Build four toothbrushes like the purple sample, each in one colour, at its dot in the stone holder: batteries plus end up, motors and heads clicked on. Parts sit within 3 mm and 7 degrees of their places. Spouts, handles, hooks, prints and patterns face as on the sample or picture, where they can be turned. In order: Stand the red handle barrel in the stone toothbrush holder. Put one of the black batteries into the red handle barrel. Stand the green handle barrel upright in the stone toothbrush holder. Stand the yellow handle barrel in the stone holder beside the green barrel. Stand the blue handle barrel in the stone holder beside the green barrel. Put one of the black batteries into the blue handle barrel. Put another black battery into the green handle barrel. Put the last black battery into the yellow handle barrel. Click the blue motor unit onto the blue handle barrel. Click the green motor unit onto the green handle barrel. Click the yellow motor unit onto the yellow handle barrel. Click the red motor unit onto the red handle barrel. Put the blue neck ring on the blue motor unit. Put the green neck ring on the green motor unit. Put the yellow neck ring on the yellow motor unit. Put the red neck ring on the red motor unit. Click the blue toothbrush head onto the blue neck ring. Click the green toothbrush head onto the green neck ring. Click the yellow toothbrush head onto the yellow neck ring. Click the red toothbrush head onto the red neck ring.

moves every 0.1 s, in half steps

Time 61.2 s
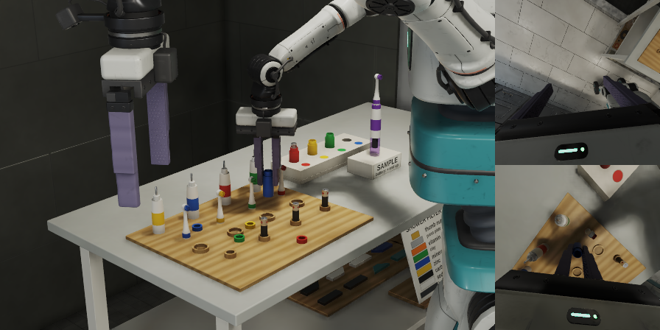C521 R507679685502600507598500481023e566577706 L466599488500600500516500599128e537531463

R507414510
R515404523
R524410538500498500500
R537428556
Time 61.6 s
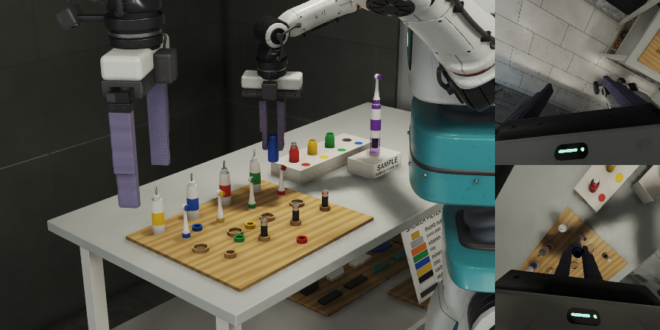C521 R511659691501600507598501482023e577571710 L466599488500600500516500599128e537531463

R546450571
R553476581500500498500
R555496588
R557504590
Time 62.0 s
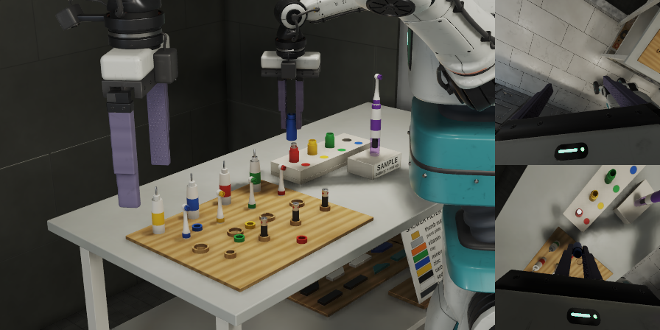C521 R523655709501600506598500482023e593571712 L466599488500600500516500599128e537531463

R557508588
R557508588502498500500
R557508590
R557508590
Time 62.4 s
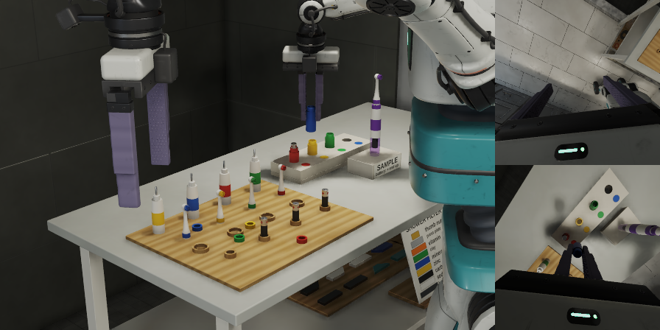C521 R535656729501600507599500483023e606572712 L466599488500600500516500599128e537531463

R555508588
R557508588500498498500
R557508588
R555510588
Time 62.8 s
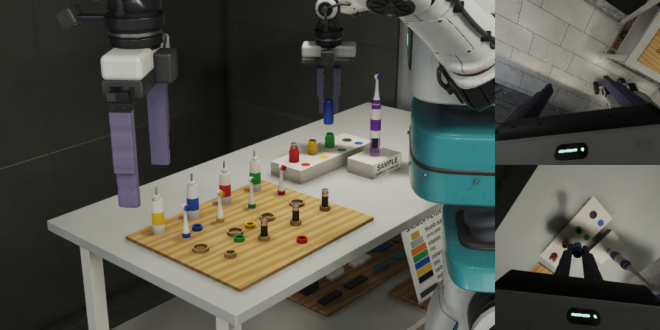C521 R548658748502600506599499484023e611572711 L466599488500600500516500599128e537531463

R555514588e504506498
R555526584502498500500
R549540577
R533554554
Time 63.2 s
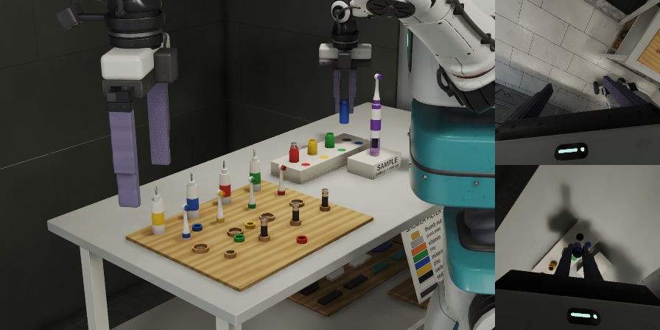C521 R559665765501600506599500484023e610573711 L466599488500600500516500599128e537531463

R518564531
R509552515
R504532504e482500503
R500514500e488496501
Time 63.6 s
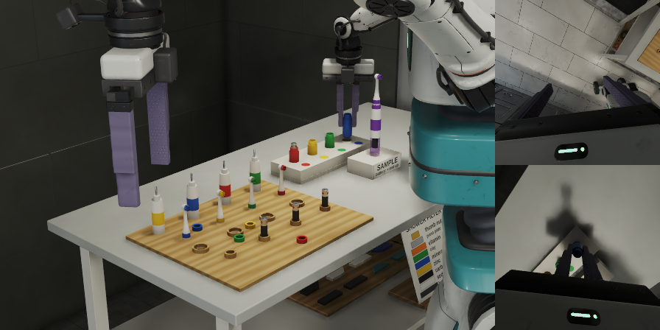C521 R561675768502600507599500485023e603574712 L466599488500600500516500599128e537531463

hold
hold
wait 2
R500502500
R498508500
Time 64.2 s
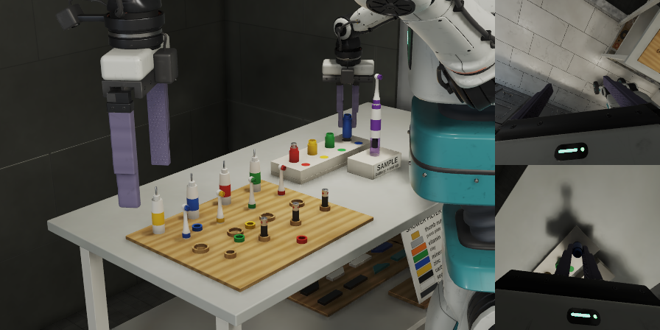C521 R561675768501600507599500485023e603574712 L466599488500600500516500599128e537530463

R498512498
R500512498
R502510500
R500510500
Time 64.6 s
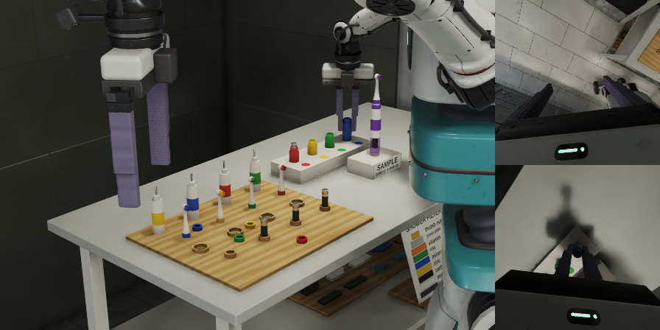C521 R560678768502600507599500485023e601575712 L466599488500600500516500599128e537530463

R500510500
R500512500
R500512500
R500512500
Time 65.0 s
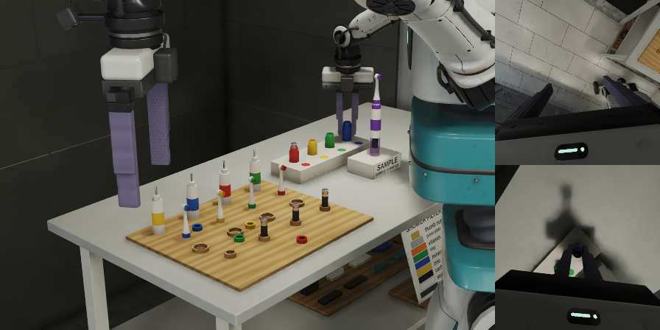C521 R560680768502600507599500485023e600575712 L466599488500600500516500599128e537530463

R500510500
R500510500
R500510500
R500512500
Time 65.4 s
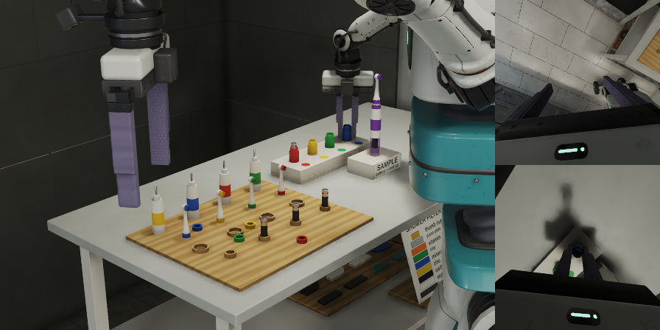C521 R560683768502600507599499484023e598576712 L466599488500600500516500599128e537530463

hold
hold
R500500500500500500520
hold
hold
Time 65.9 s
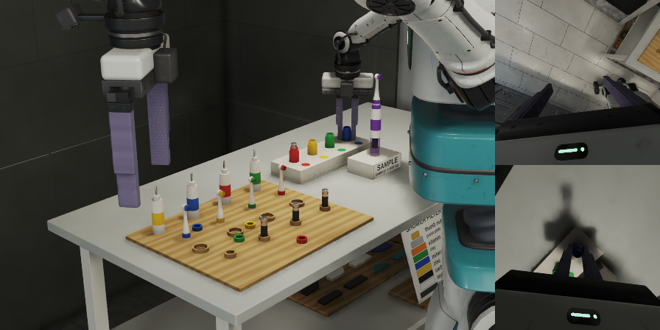C521 R560684768502600507599500485023e598577712 L466599488500600500516500599128e537530463

hold
hold
hold
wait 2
R500484500
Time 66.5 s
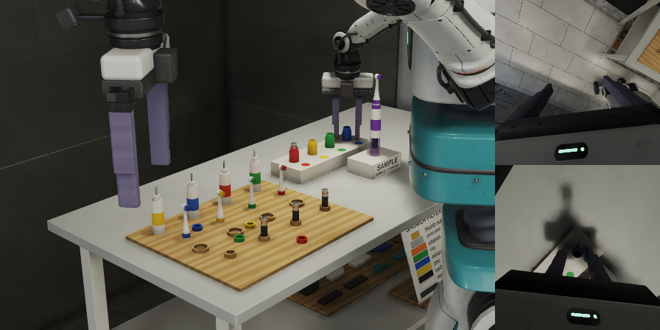C521 R560683768502600507599499485043e598577712 L466599488500600500516500599128e537530463

R500462500
R498432494
R497410482500502500500
R492404463
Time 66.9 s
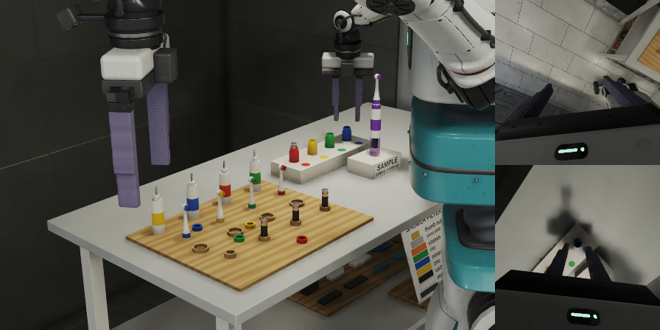C521 R560667765501600507599500484043e607573712 L466599488500600500516500599128e537530463

R488412443500502500500
R481440423500504500500
R478468404498504500489
R477494394e528502494
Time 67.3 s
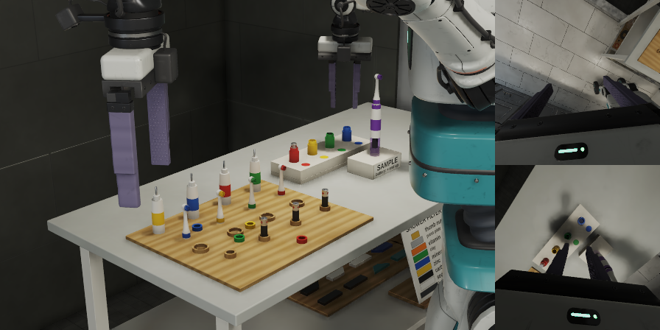C521 R555656748501600508598500482043e619571709 L466599488500600500516500599128e537530463

R475510390498502500500e516504497
R475516390498504500500e506502500
R475516392e498498502
R477516392498502500500e490500503
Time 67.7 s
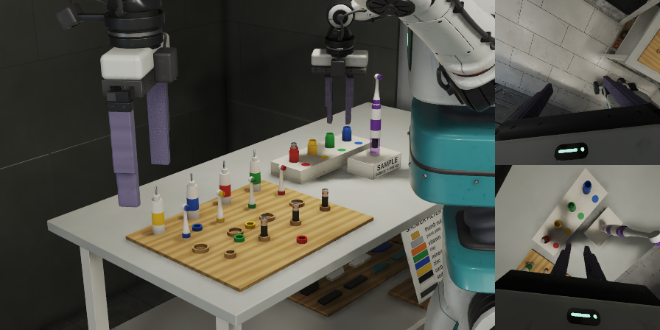C521 R550659724501600508598500480032e621571708 L466599488500600500516500599128e537531463

R475516392498504500500e480500507
R475516392e469502508
R475514392498502500500
R477514392498504500500
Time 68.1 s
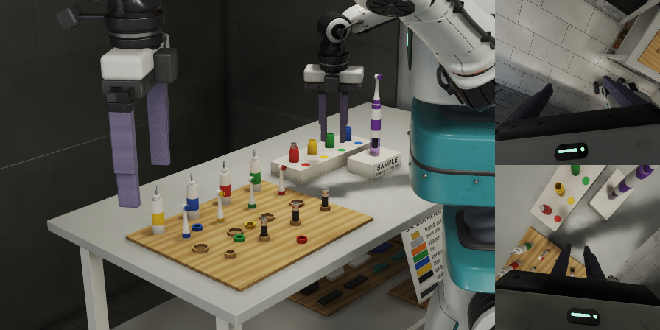C521 R544662700502600508597500478032e614572710 L466599488500600500516500599128e537531463

R477516394
R474522396
R476528398498502502500e417512507
R481542417e420510501
